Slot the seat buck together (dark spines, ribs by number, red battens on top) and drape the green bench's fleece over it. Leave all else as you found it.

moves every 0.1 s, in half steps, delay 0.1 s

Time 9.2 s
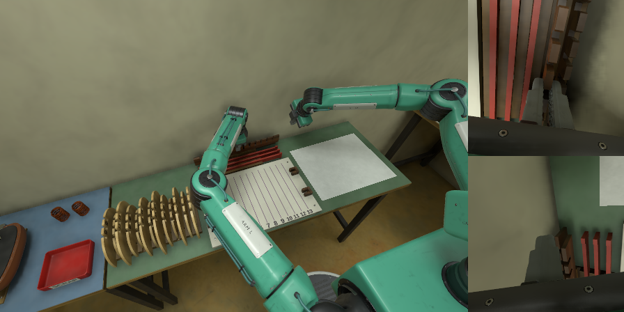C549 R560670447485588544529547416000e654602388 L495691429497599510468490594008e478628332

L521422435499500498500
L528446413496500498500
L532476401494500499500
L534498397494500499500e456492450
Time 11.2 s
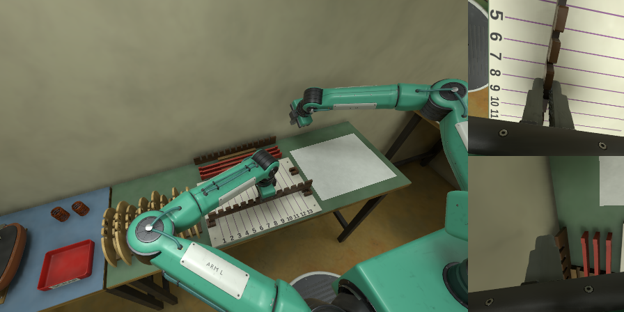C549 R560670446485588544529547416000e654602388 L519689359500600500468500595008e451621296

L502504499499500498500
L500512500499500496500
L500518500
L502520499
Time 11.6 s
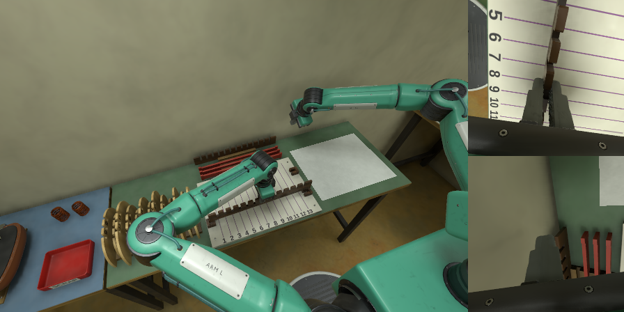C549 R560670446485588545529547416000e654602388 L519690359502600500468501595008e451622296

L503520498
L503520498
L499512498
L499506498
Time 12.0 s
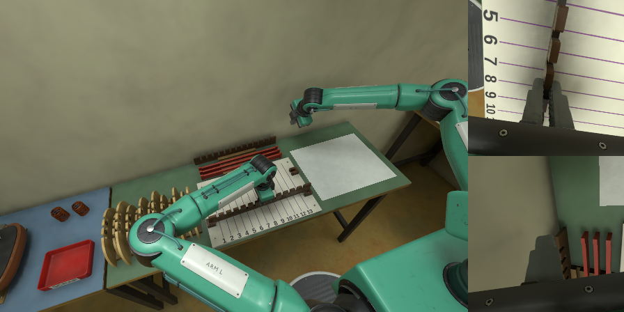C549 R560670446485588544529547416000e654602388 L519695359502600500468501595008e451625296

L499506498499500503500
L502508499498500504500
L504512499497500507500
L504512499498500508500e508496519
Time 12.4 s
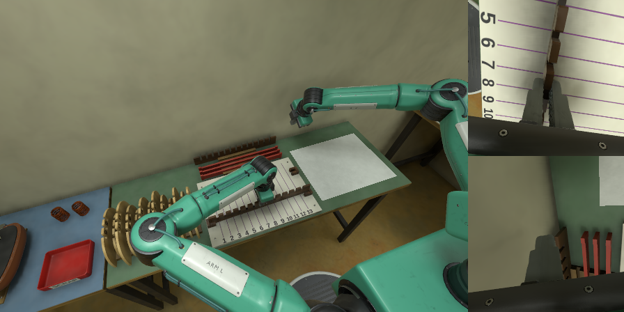C549 R560669446485588545529547416000e654602388 L518697359501600499468501595008e451625297

L503508498e506496513
Le504498507
hold
hold
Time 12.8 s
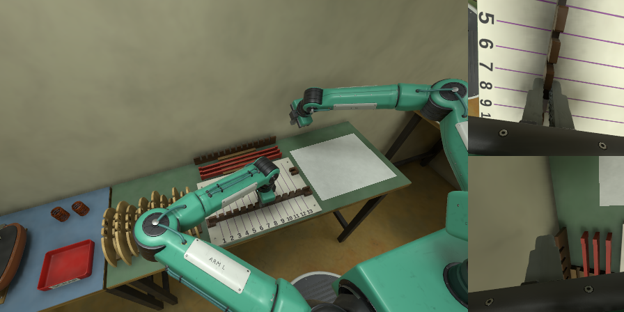C549 R560670446485588544529547416000e654602389 L519698359497600499468500595008e452625300

L502500499500500500507
hold
hold
hold
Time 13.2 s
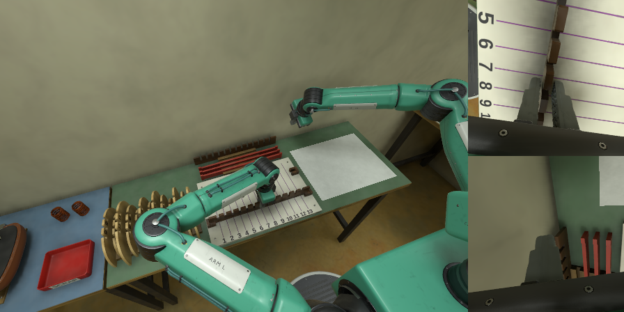C549 R560670446485588544529547416000e654602388 L519699359497600499468500595015e452625300

L502496499
L502482499
L502464499
L502436499
L498412501
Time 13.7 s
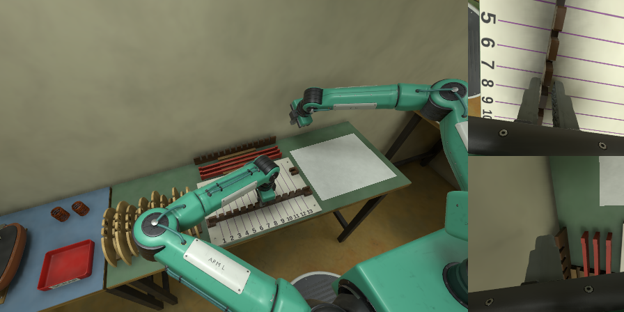C549 R560670446485588544529547416000e654602388 L519695359497600499468500595015e452623299

L483398511503500501500e502456484
L465404524506500501500
L440430543509500503500
L418464558513500505485
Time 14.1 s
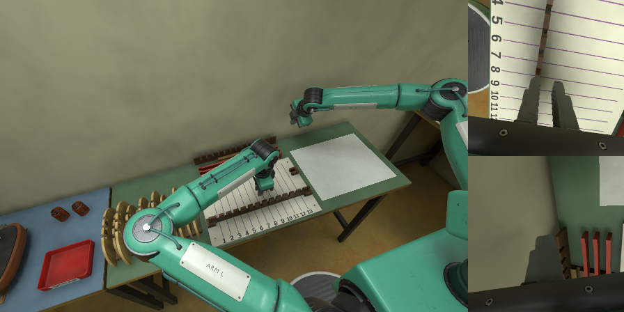C549 R560669446485588545529547416000e654602389 L516679361497600500468499595015e452616295

L408494567516500506500
L408512567518500505500e491518487
L408520567518500505500e492516488
L408520567518502505500
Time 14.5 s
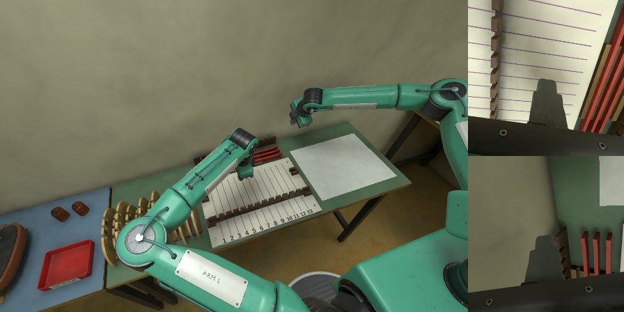C549 R560670447485588544529547416000e654602389 L497674374494599511468488594000e450617291

L406522568518502505500
L406522568518500505500
R502498499 L408520567518500505500
R502500499 L408520567516500506500e503518515
